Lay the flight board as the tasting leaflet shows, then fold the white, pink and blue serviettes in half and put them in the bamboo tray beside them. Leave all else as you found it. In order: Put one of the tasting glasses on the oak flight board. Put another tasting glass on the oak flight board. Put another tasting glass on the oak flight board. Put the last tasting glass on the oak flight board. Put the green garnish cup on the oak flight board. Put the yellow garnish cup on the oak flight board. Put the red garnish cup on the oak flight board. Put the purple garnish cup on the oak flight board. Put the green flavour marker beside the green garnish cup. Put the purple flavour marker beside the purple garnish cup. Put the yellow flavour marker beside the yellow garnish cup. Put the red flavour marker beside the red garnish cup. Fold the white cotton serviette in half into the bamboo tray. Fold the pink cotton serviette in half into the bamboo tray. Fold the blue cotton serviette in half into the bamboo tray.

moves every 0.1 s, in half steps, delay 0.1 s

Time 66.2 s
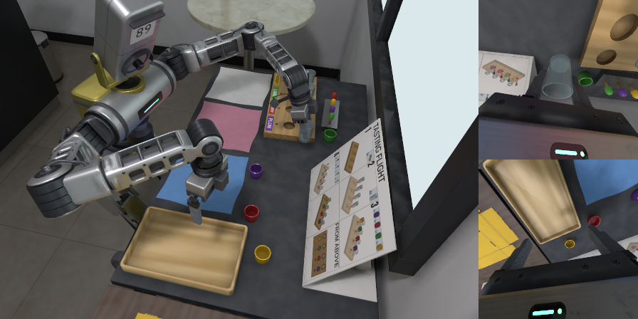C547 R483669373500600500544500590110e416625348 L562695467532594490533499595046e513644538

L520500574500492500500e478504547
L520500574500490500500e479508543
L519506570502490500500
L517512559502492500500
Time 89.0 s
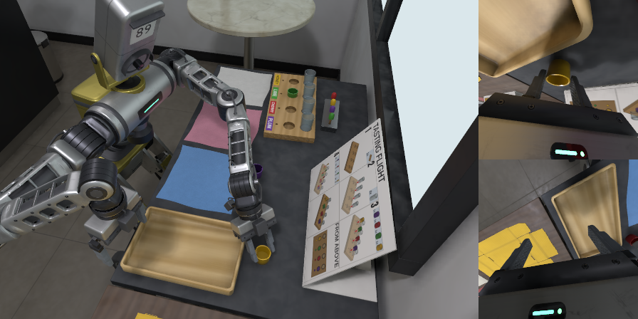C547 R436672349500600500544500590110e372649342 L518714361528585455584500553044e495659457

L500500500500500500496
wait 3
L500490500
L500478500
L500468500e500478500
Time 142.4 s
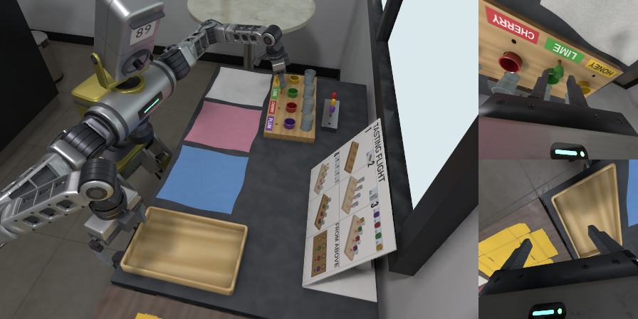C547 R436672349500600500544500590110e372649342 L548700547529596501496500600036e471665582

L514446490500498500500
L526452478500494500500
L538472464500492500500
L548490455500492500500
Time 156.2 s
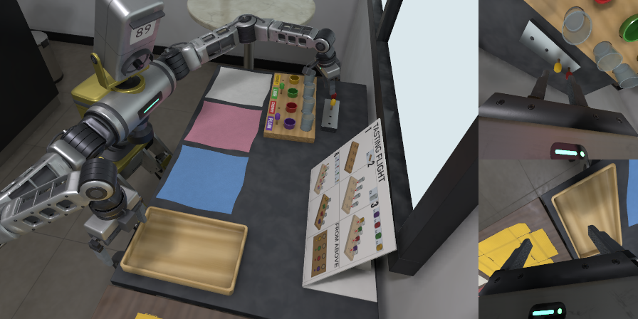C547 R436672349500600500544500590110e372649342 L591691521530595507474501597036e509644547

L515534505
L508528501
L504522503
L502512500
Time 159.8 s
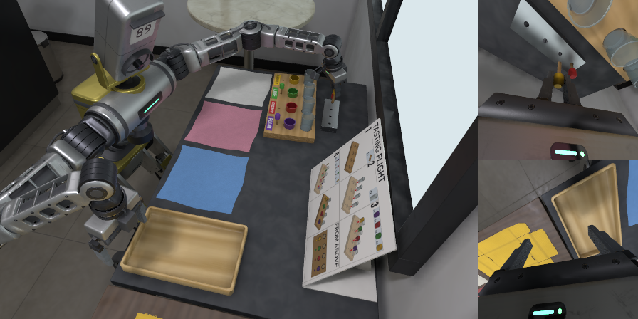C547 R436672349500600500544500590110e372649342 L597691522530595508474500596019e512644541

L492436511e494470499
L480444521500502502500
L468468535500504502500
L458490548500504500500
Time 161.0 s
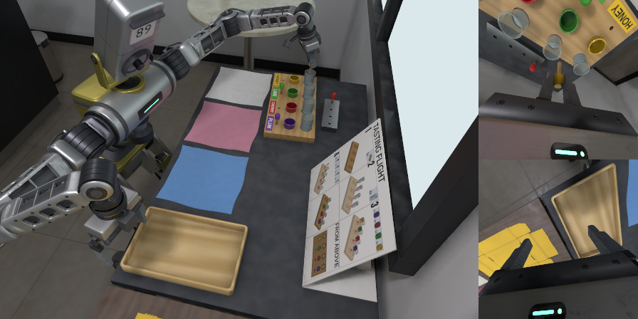C547 R436672349500600500544500590110e372649342 L573680549530595505482500598019e493648568

L453500553502504502500
L453500553500506502500
L453500553500506500500
L453500551500506500500
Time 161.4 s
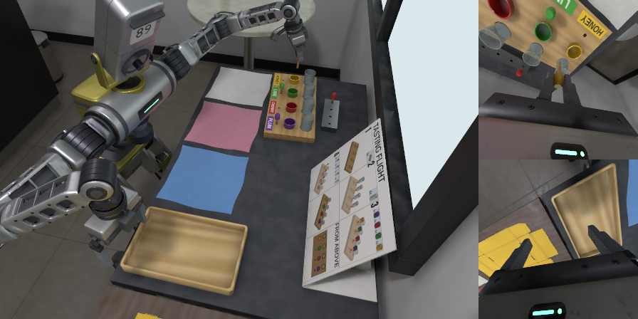C547 R436672349500600500544500590110e372649342 L561680562531595504487500599019e481657577

L455510549
L460524546500504500500e463542514
L473544530
L488560514
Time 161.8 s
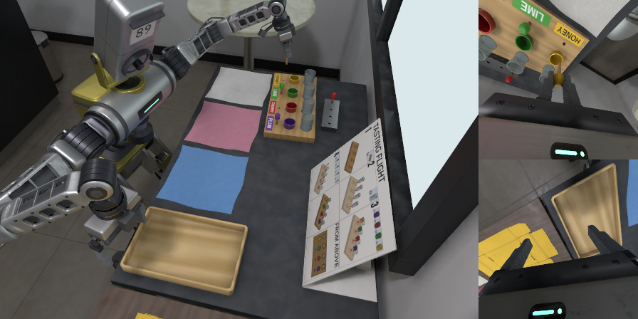C547 R436672349500600500544500590110e372649342 L553683571531595503490500600019e474663580

L495562505
L500556500
L500542500
L500530500
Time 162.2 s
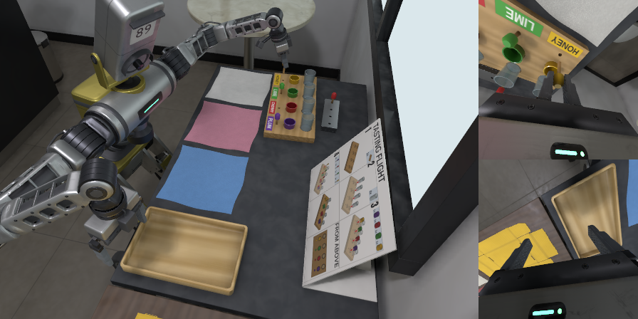C547 R436672349500600500544500590110e372649342 L552696572530595503490500600019e469668582

L500522500
L500518500
L500510500
hold
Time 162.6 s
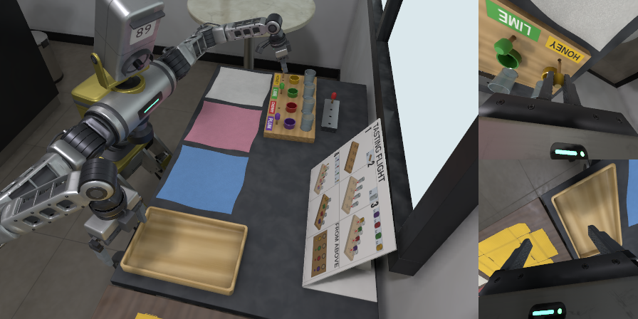C547 R436672349500600500544500590110e372649342 L552701572531595503490500600019e467669582

hold
L502500500
L502502498
Le502504498
L500504500
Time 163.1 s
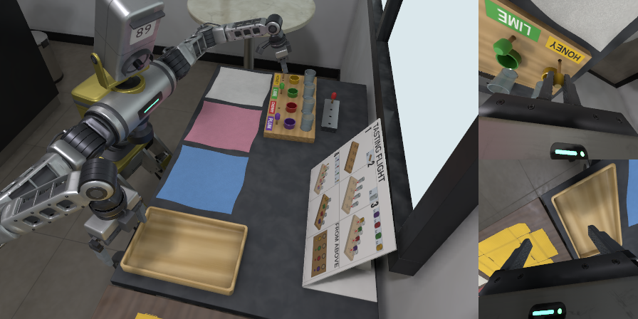C547 R436672349500600500544500590110e372649342 L552702572531595503490500600019e467669582

L500506500
L500508500
L500508500
L500508500
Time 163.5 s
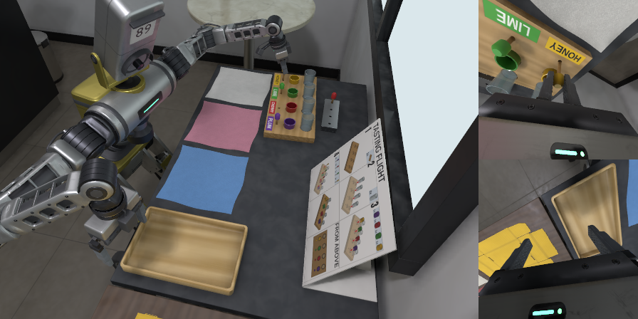C547 R436672349500600500544500590110e372649342 L552703572531595503490500600019e467670582

L500508500
L500508500
L500508500
L500508500
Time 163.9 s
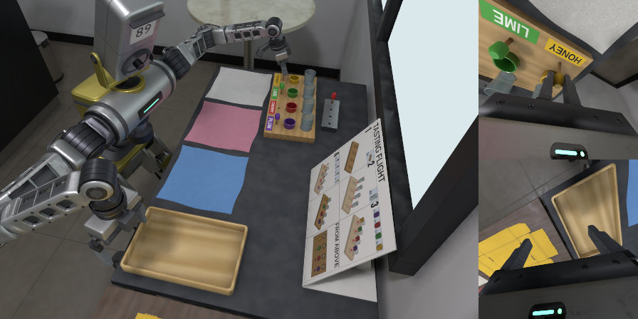C547 R436672349500600500544500590110e372649342 L552704572531595503490500600019e467670582

hold
hold
hold
hold
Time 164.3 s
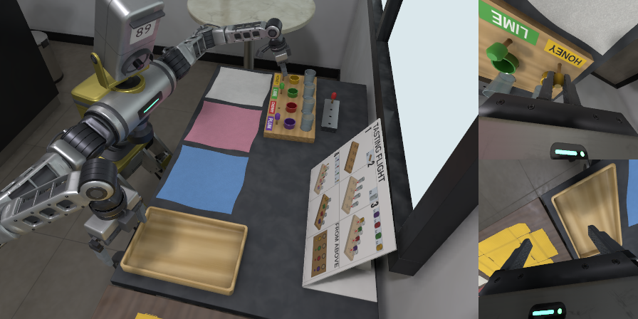C547 R436672349500600500544500590110e372649342 L552705572531595503490500600019e467670582

L500504500
L500508500
L498508500
L498508500
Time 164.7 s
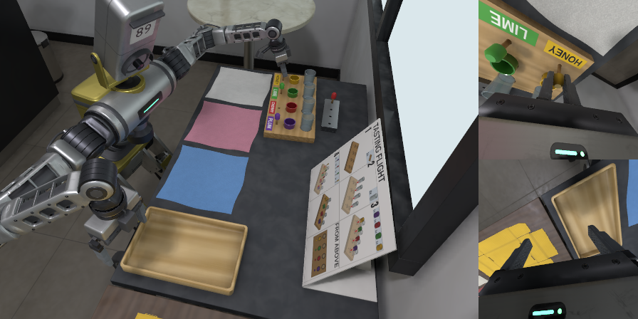C547 R436672349500600500544500590110e372649342 L552706572531595503490500600019e467670582

L500508500
L500508500
hold
hold
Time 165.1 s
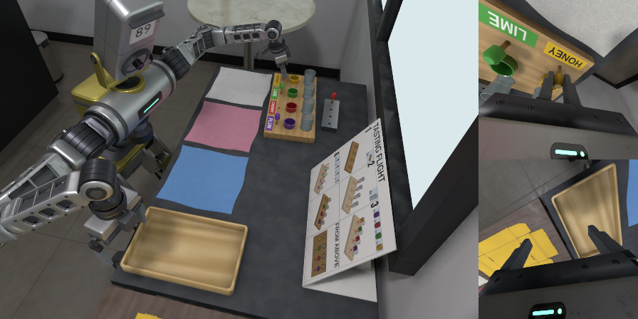C547 R436672349500600500544500590110e372649342 L552707572531595503490500600019e466671582

hold
hold
L500504502
L500500502
hold
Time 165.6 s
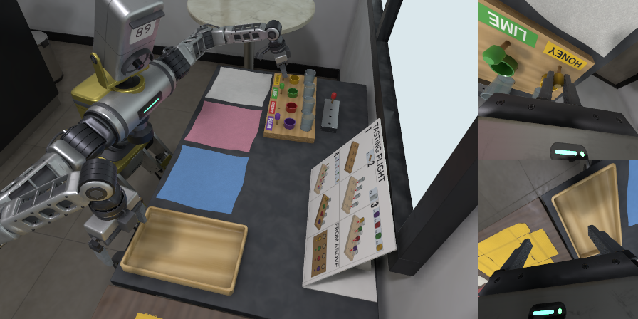C547 R436672349500600500544500590110e372649342 L552707572531595503490500600019e466671582

hold
L500500500500500500517
hold
hold
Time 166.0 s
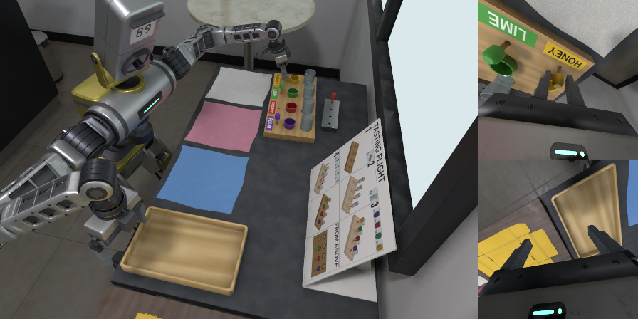C547 R436672349500600500544500590110e372649342 L552707572531595503490500600036e466671583

hold
hold
hold
hold
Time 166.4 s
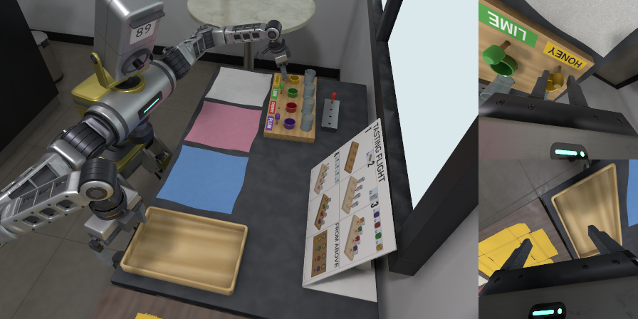C547 R436672349500600500544500590110e372649342 L552707572531595503490500600036e466671583

L500488500
L500476500
L500466500
L500458500e515496496
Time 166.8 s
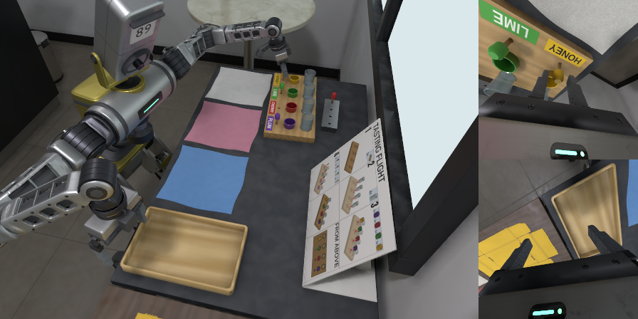C547 R436672349500600500544500590110e372649342 L552704572531595503490500600036e467670582

L500448500e519494495
L503444496
L517450483
L531460471502498500500
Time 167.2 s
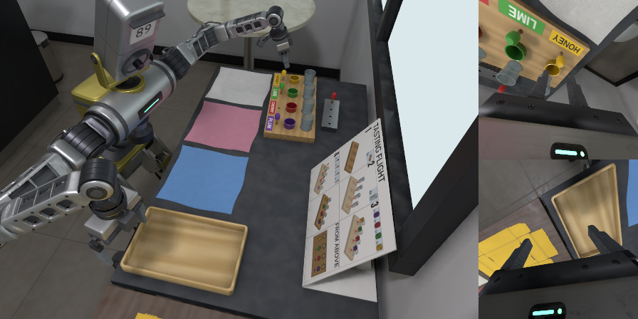C547 R436672349500600500544500590110e372649342 L553692571531595503490500600036e470668582

L541478460502496500500
L546494453500496500500
L551500449500496498500
L551500449500496498500
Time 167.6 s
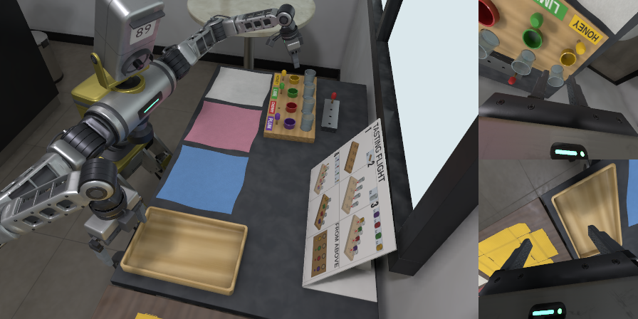C547 R436672349500600500544500590110e372649342 L563688562531595504488499599036e479660579

L548500451500496498500
L548500451498496498500
L550500451498496498500
L550500451500496498500e541464460
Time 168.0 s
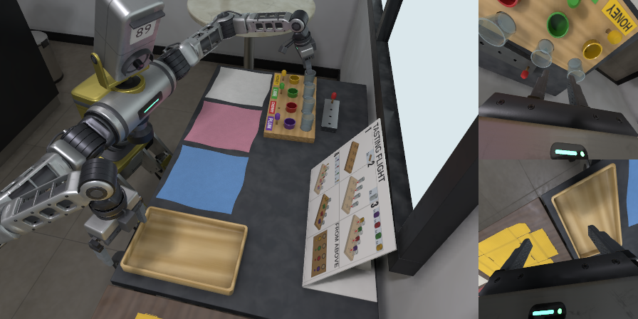C547 R436672349500600500544500590110e372649342 L575688549532595505484500599036e491650570

L548500451500496498500
L548496451500496498500
L548500451500496498500
L548502451
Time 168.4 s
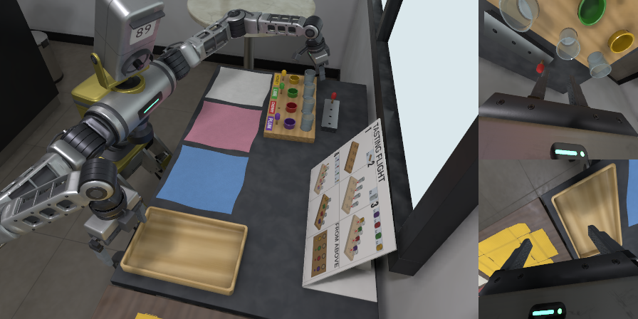C547 R436672349500600500544500590110e372649342 L585688540532594507481499598036e498645562

L545516459500498498500
L539528470500496498500
L527534486
L515534496
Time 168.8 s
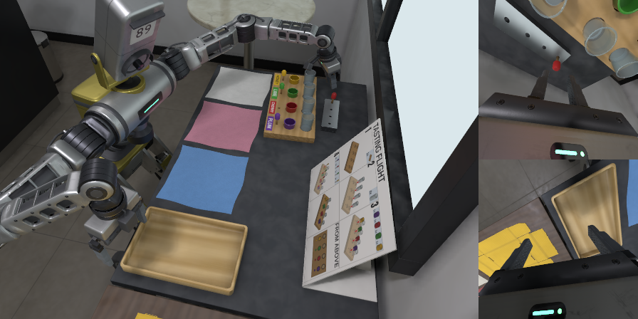C547 R436672349500600500544500590110e372649342 L594692532533594508479499598036e507643550

L508530501
L506524501
L502512502
L500504502
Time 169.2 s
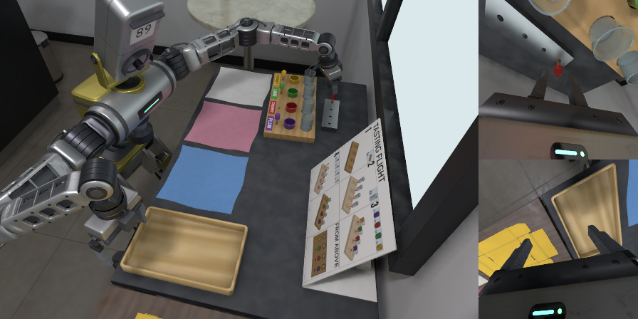C547 R436672349500600500544500590110e372649342 L596698532533594508479499598036e509646549

hold
hold
L504508501
L506516501
L508522501
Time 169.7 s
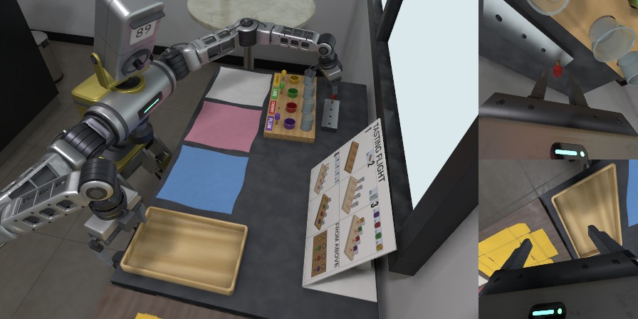C547 R436672349500600500544500590110e372649342 L596700532533594508479499598036e509647548

L510524502
L510524502498500500500e508504489
L508522501
L508520501
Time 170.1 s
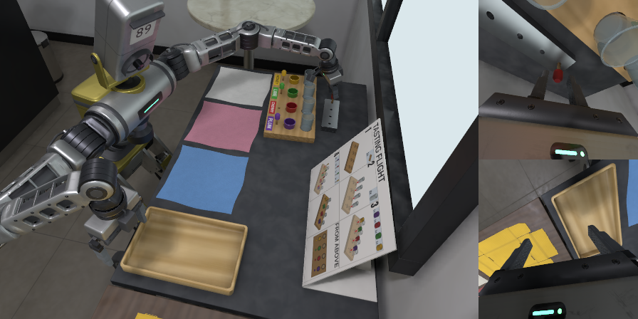C547 R436672349500600500544500590110e372649342 L598705533533594507479500598036e510648546

L508520501
hold
L502502500
hold
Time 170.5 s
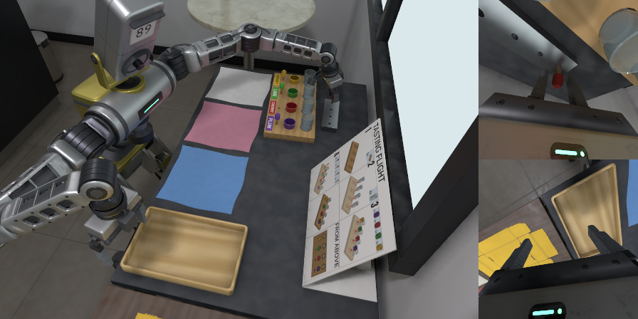C547 R436672349500600500544500590110e372649342 L600708533533594507479500598036e511650545

hold
L500500500500500500464
hold
hold
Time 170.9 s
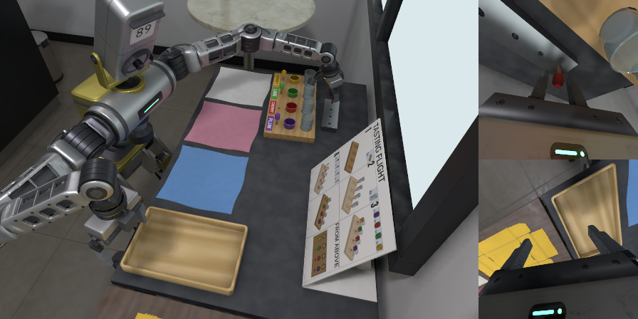C547 R436672349500600500544500590110e372649342 L600708533533594507479500598021e511650545

hold
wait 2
L500492500
L500484500
L500478500
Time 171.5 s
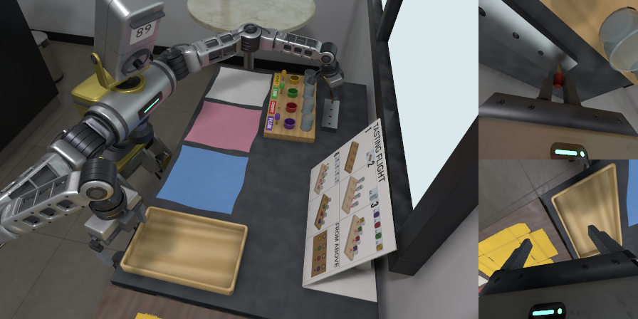C547 R436672349500600500544500590110e372649342 L600706533534594507479500598019e511649545

L500478500
L500478500
L500474500
L500462500
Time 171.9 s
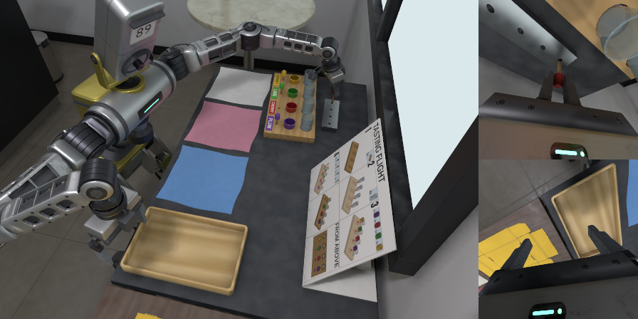C547 R436672349500600500544500590110e372649342 L600702533533594507479500598019e511648545

L500450500
L500440500
L498434500
L488436498500502500500e494470501
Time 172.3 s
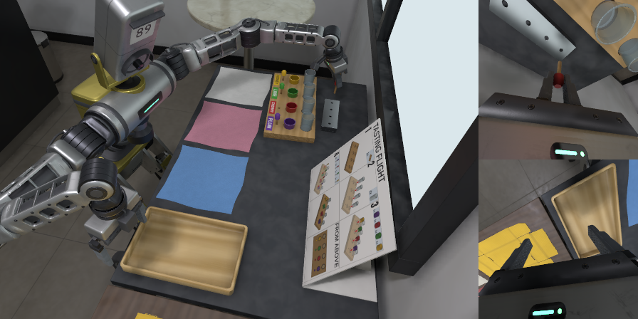C547 R436672349500600500544500590110e372649342 L600688533534594507479500598019e511643543

L476444496e485470516
L457464493500504500500
L441488490500508502500
L433498489500508502500
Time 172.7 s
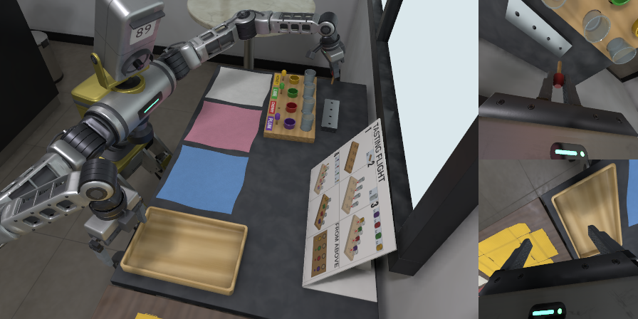C547 R436672349500600500544500590110e372649342 L592680531534594506482500598019e507639548

L431500487500508500500
L431500487500508500500
L431500489500508502500
L431500489500508502500
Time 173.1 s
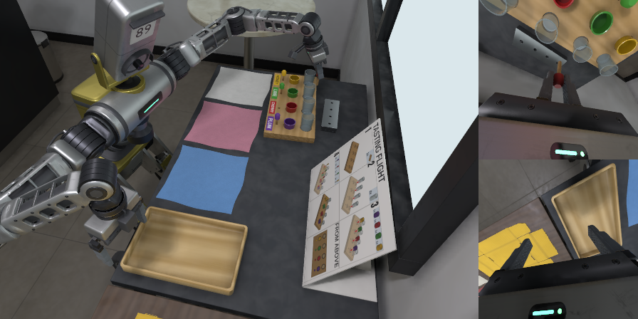C547 R436672349500600500544500590110e372649342 L577680529534594504488500599019e498642561

L431500489500508502500
L431500489500508502500
L431500489500508500500
L433502487500508500500
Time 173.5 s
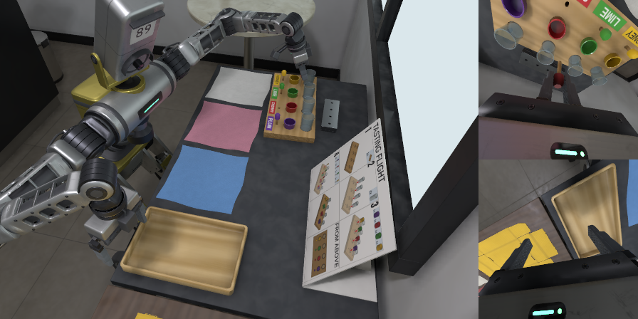C547 R436672349500600500544500590110e372649342 L562680526534594502494500600019e491647569

L433504487500508502500
L435512487500508502500
L443524491500506502500
L462544494500504502500
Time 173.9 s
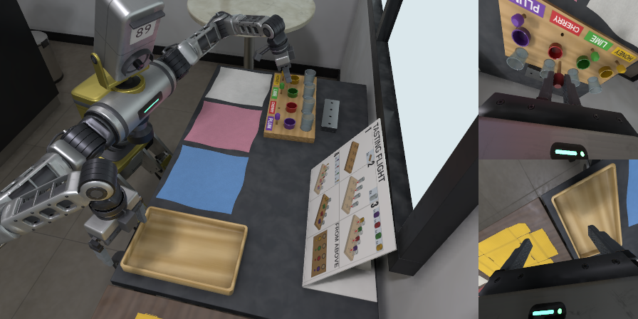C547 R436672349500600500544500590110e372649342 L546682523534594500500500600019e484655576

L482562497
L496562499
L500554500
L500540500
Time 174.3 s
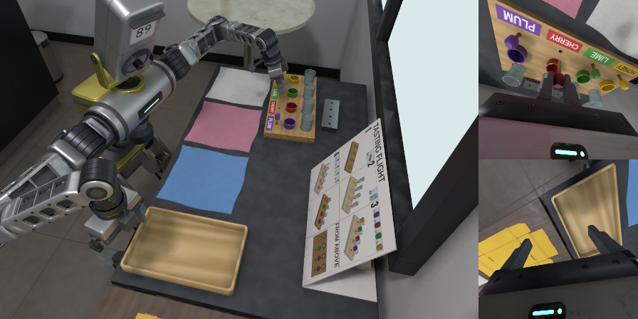C547 R436672349500600500544500590110e372649342 L543695523533594500501500600019e480658578

L500528500
L500522500
L500520500
hold
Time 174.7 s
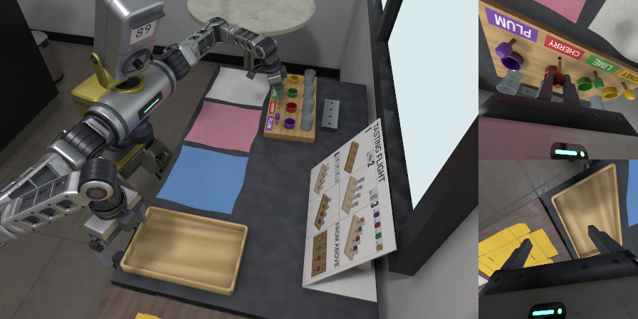C547 R436672349500600500544500590110e372649342 L543700523534594500501500600019e480659578

hold
hold
L500500498
L502502498
L502504498
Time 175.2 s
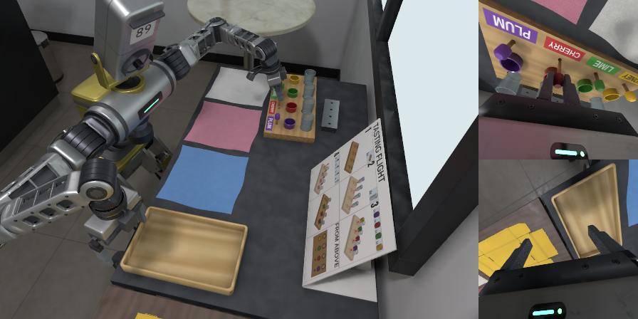C547 R436672349500600500544500590110e372649342 L543701523534594499501500600019e480659578

L500504500
L500506500
L500508500
L500508500
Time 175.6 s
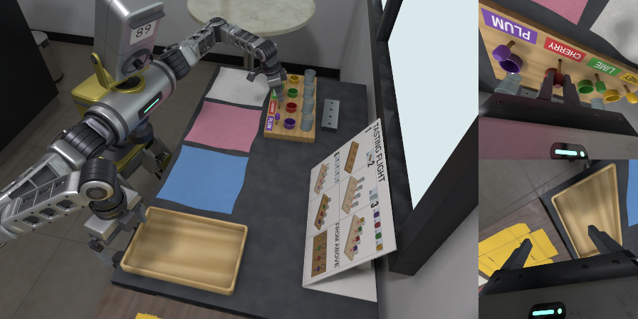C547 R436672349500600500544500590110e372649342 L544702522534594499501500600019e480659578

L500506500
L500508500
L500508500
L500508500
